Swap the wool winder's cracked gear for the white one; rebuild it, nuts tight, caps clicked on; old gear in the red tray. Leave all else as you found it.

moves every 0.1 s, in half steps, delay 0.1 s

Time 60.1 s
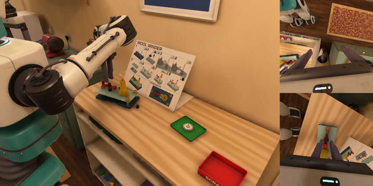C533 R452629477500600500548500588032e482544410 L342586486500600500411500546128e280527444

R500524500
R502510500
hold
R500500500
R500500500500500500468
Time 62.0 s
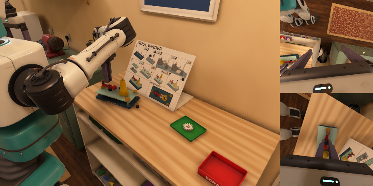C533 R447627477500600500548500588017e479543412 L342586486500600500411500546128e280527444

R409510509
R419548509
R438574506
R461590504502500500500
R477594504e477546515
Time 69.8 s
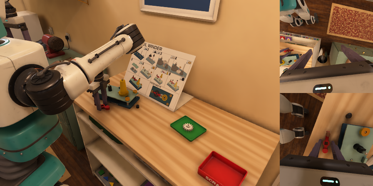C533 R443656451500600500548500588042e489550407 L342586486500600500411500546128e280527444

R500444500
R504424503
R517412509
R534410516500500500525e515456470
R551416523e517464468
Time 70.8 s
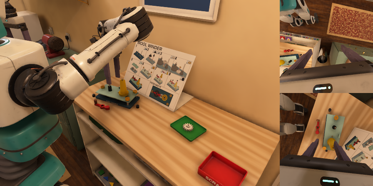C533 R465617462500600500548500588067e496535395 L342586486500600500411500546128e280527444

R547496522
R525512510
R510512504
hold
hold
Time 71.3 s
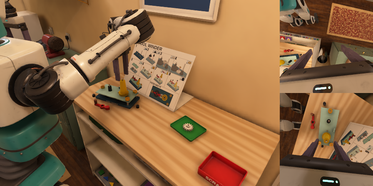C533 R472617465500600500548500588067e496537395 L342586486500600500411500546128e280527444

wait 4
R500510500
R500524500
R500544500
R500562502
R500574500500498500500
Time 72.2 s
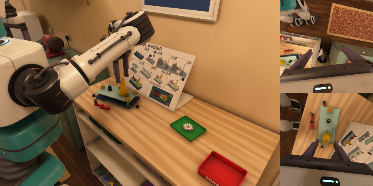C533 R472624465500600500548500588067e497541397 L342586486500600500411500546128e280527444

R500576500
R500566500
R500550500
R500532500
R500520500
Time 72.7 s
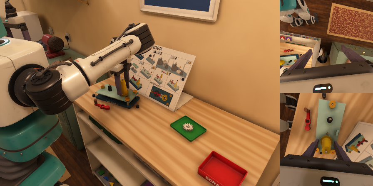C533 R472641465500600500547500588067e497549399 L342586486500600500411500546128e280527444

R500510500
R500504500
hold
R500500500500500500460
R500500500500500500460
R500500500500500500460
hold
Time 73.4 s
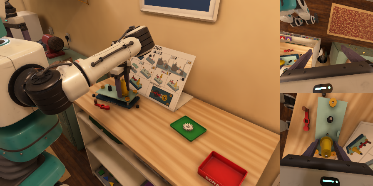C533 R472643465500600500547500588067e497550399 L342586486500600500411500546128e280527444

R500500500500500500460
R500500500500500500490
R500498500500500500490
R500498500500500500490
hold
R500500500
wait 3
R500486500
R500470500e499480496
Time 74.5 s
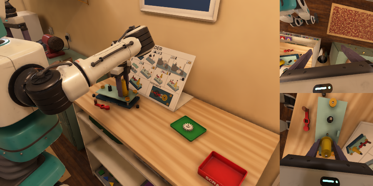C533 R472642465500600500547500588053e497549399 L342586486500600500411500546128e280527444

R500442500e497466493
R500420500e498460488
R500406500e498458486
R500406498e496458485
R509426495e498466486
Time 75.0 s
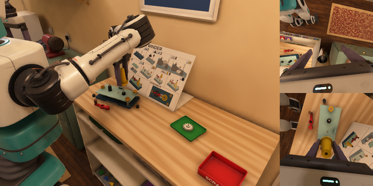C533 R472624465500600500547499588053e497541396 L342586486500600500411500546128e280527444

R520454487
R543488473
R566518458
R577538452
R577548452
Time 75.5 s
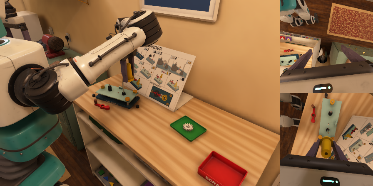C533 R485619457500600500548500588053e504539385 L342586486500600500411500546128e280527444

R575556451
R573560453e532528453
R570564455e525524461
R568568458
R561574461
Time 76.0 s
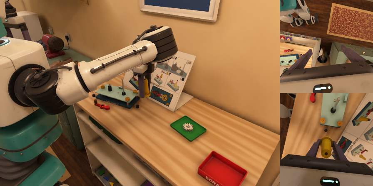C533 R505636444500600500547500588053e513546373 L342586486500600500411500546128e280527444

R554578466
R536572478
R518562489
R505544497e504532501
R500526500500500500514
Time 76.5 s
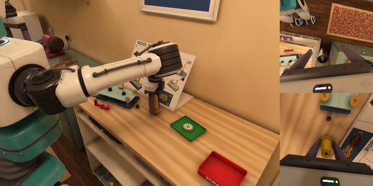C533 R513654439500600500547500588053e515554370 L342586486500600500411500546128e280527444

hold
R500502500
hold
R500500500
hold
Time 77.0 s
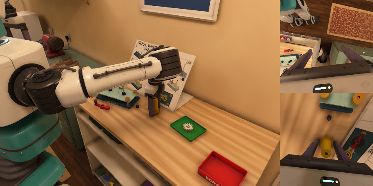C533 R513656439500600500547500588067e515557370 L342586486500600500411500546128e280526444

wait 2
R500486500
R500468500
R500440500
R500418500
R500410502500504500500
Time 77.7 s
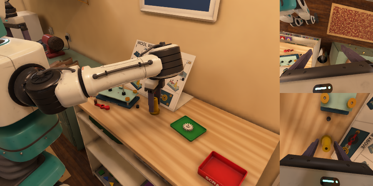C533 R513646439500600500547500588067e516555369 L342586486500600500411500546128e280526444

R495416503500514500500
R486436514500548500500
R478458525498584500469e486472526
R472474532498602502500e482474536
R472484532500608500500e484482536
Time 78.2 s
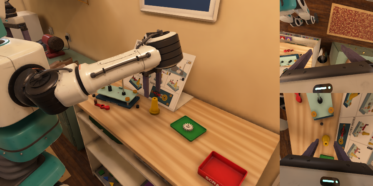C533 R509628444500600500587500550067e513545370 L342586486500600500411500546128e280527444

R472490532500608500500e484486534
R472494532500608500500e482486534
R472496532500608500500e480484533
R472498532502608500500
R472500532502606500500
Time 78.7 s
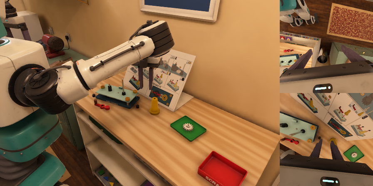C533 R502626452500600499592500461036e509542378 L342586486500600500411500546128e280527444

R472502532500606500500
R470502532500608500500
R472504532500608498500
R472508532500608500500e480506533
R472510532500608500500e478506533
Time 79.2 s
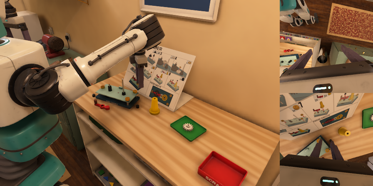C533 R495627460500600500516500401036e503540387 L342586486500600500411500546128e280527444

R473516530500608500500e474500534
R473520530500602500500
R480526523500576500500
R490526514500546500500
R495516505502522500500
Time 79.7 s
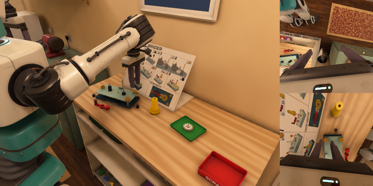C533 R488633468500600500433500426036e496542397 L342586486500600500411500546128e280527444

hold
R500500500
hold
hold
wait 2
R500510500
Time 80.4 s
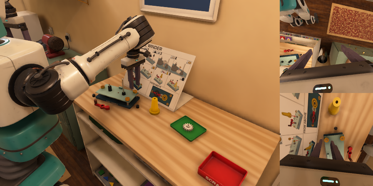C533 R488634468500600500431500428036e497542397 L342586486500600500411500546128e280527444

R500522500
R500536500
R500542500
R500536500
R500522500
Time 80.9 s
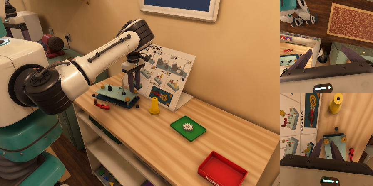C533 R488641468500600500431500428036e497545399 L342586486500600500411500546128e280527444

R500510500
hold
hold
R500500500500500500464
hold
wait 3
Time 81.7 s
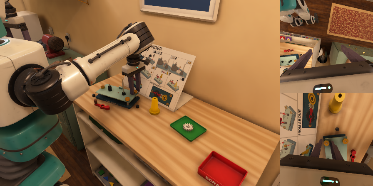C533 R488644468500600500431500428028e497547399 L342586486500600500411500546128e280527444

R500500502
hold
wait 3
R500500502500450500500
R500500502500402500500
R500500502500386500500
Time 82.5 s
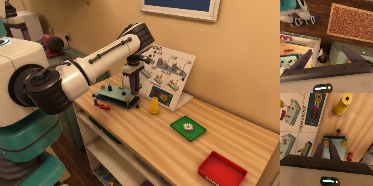C533 R488644468500600500461500408023e497548399 L342586486500600500411500546128e280527444

R500500502500384500500
R500500502500384500500
R500500502500384500500
R500500502500384500500
R500500502500382500500
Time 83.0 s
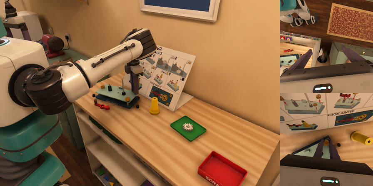C533 R488644468500600500554500416023e499552398 L342586486500600500411500546128e280527444

R500500502500382500500
R500500502500384500500
R500500502500384500500
R500500502502384500500e505504495
R500500502502384502500
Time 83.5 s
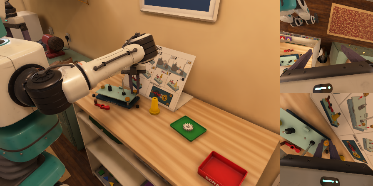C533 R488644468501600500600500509023e500555397 L342586486500600500411500546128e280527444

R500500502500384500500
R500500500500384500500
R500500500500384500500
R500500500500384500500
R500500502500384500500
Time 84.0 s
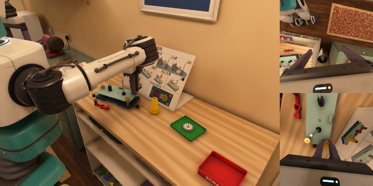C533 R488644468500600500527500596022e501558396 L342586486500600500411500546128e280527444

R500500502500384500500e500504500
R502500502500384500500
R502500502500384500500
R500500502500384500500
R500500502500386500500
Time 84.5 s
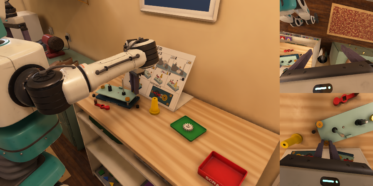C533 R488644468500600500435500576022e501559396 L342586486500600500411500546128e280527444

R500500502500394500510e500502498
R500500502500432500509
hold
hold
R500502498500508500500
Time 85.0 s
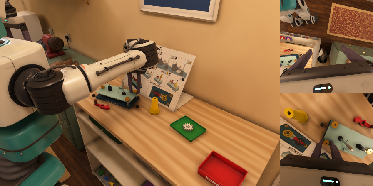C533 R488644468500600500403500523032e501560396 L342586486500600500411500546128e280527444

R500500498500548500500
R500500498500592500500
R500500500500612500500e497490504
R500500500500616500500
R500500502500616500500
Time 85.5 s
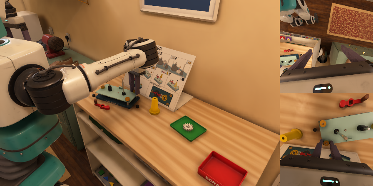C533 R488644468500600500439500579031e501559396 L342586486500600500411500546128e280527444

R500500500500614500500
R500500500500614500500
R500500500500616500500e498488500
R500500500500616500500
R500498500500616500500
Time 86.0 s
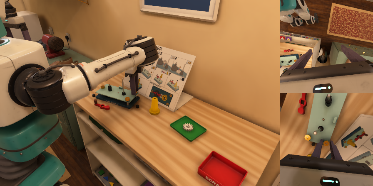C533 R488644468500600500542500591031e501557397 L342586486500600500411500546128e280527444

R500500500500616500500
R500500500500614500500
R500500500500614498500
R500500500500616498500e496486501
R500500500500616500500
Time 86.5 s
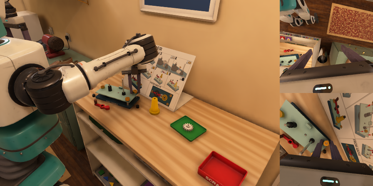C533 R488644468500600500600500504031e500556397 L342586486500600500411500546128e280526444

R500500502500614500500
R500500500500614500500
R500500498500616500500
R500500500500616500500e493482503
R500500500500616500500
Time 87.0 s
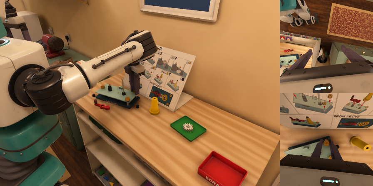C533 R488644468500600500550500413031e499553398 L342586486500600500411500546128e280527444

R500498500500616500500
R500500500500614500500
R500500500500614500500
R500500500500608500469
R500500500500568500500
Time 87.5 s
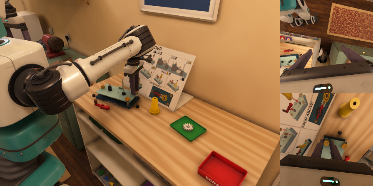C533 R488644468500600500447500415031e498549398 L342586486500600500411500546128e280527444

hold
hold
hold
hold
R500500500500452500500
R500500500500404500500
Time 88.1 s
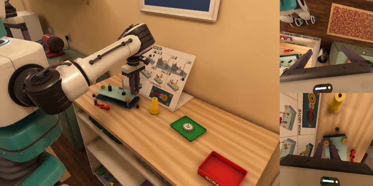C533 R488644468500600500442500418024e498549398 L342586486500600500411500546128e280527444

R502500500500386500500
R502500500500384500500
R502500502500384498500e502508500
R502500502500386498500
R502500502500386500500
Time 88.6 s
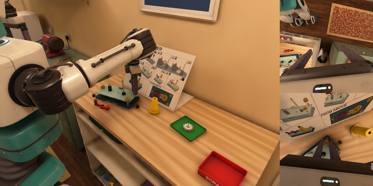C533 R488644468500600500535500406024e499552398 L342586486500600500411500546128e280527444

R502500502500384500500
R502500502500384500500
R502500502500384500500
R500500502502386500500e502502498
R500500502502386500500
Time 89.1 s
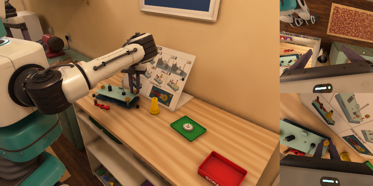C533 R488644468500600500599500488024e500555397 L342586486500600500411500546128e280527444

R500500502500384500500
R500500502500384500500
R500500502500384500500
R500500502500384500500
R500500502500384500500
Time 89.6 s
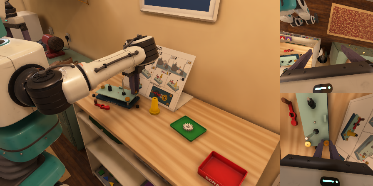C533 R488644468500600500556500583024e501557397 L342586486500600500411500546128e280527444

R500500502500384500500
R500500502500384500500e500502500
R500500502500384500500
R500500502500386500500
R500500502500386500500
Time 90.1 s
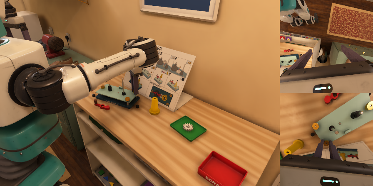C533 R488643468500600500444500583024e501559396 L342586486500600500411500546128e280526444

R500500500500384500500
R500500500500392500510
R500500500500432500507
hold
hold
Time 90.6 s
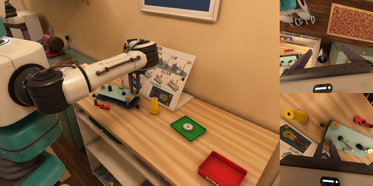C533 R488643468500600500403500523024e502560396 L342586486500600500411500546128e280526444

hold
hold
R498500500500508500500
R498500500500548500500e497492504
R500500500500592500500
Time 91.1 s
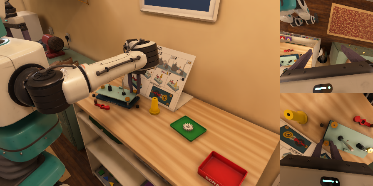C533 R488643468500600500408500538031e502560396 L342586486500600500411500546128e280527444

R500500500500610500500
R500500500500614502500
R500500500500616502500
R500500500500616500500e495486505
R500500502500616500500
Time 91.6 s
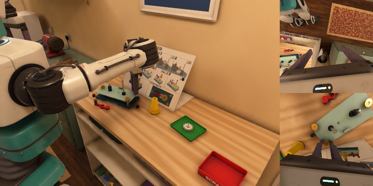C533 R488644468500600500479500598031e502559396 L342586486500600500411500546128e280527444

R500498500500616500500
R500500500500614500500
R500500500500614500500
R500500500500616500500
R500500500500616500500
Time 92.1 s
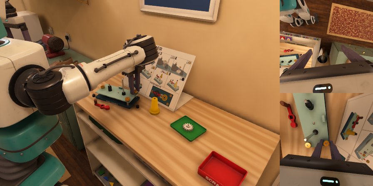C533 R488643468500600500577500564031e501557397 L342586486500600500411500546128e280527443

R500500500500616500500
R500500500500616500500e495484503
R500500500500614500500
R500500500500614498500
R500502500500616500500
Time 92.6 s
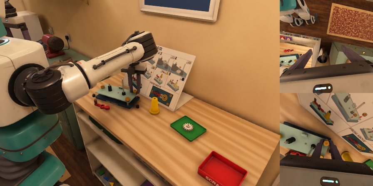C533 R488643468500600500588500452031e500553398 L342586486500600500411500546128e280526444

R500500500500616500500
R500498500500614500500
R500498500500614500500
R500500500500616500500e493486505
R500502500500616500500
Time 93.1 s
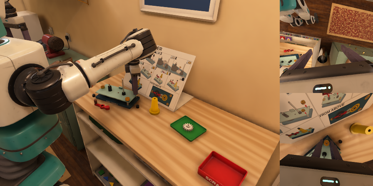C533 R488643468500600500498500400031e499551398 L342586486500600500411500546128e280527444

R500500500500614500500
R500500500500606500469
R500500500500568500500
hold
hold
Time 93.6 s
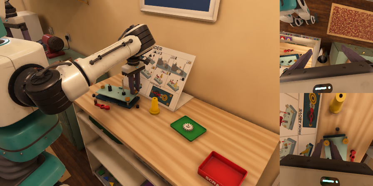C533 R488644468500600500431500427031e498549399 L342586486500600500411500546128e280527444

hold
R502500500500500500500
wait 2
R502500500500452500500
R502500500500404500500
R502500500500386500500
